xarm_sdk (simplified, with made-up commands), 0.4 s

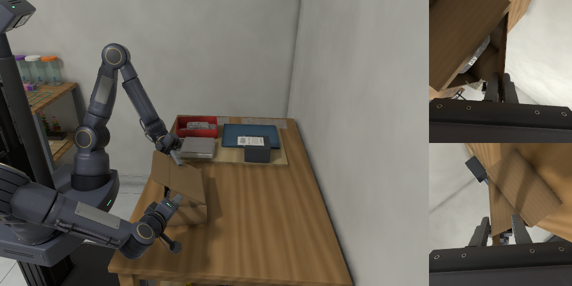R 507 -70 115, 9 96 -26, -52 -18 -84, 38. L 452 125 127, 66 -70 -27, 52 17 84, 7. Base. Camera 791 -771 741, -19 85 -48, 98 22 0
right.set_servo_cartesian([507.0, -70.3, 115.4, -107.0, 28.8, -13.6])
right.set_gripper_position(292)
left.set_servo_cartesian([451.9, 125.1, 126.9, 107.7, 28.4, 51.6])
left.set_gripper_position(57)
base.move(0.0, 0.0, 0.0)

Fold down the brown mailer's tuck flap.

right.set_servo_cartesian([492.6, -64.6, 186.9, -111.2, 27.5, -18.0])
right.set_gripper_position(81)
left.set_servo_cartesian([451.9, 124.9, 127.2, 107.1, 28.7, 51.4])
left.set_gripper_position(0)
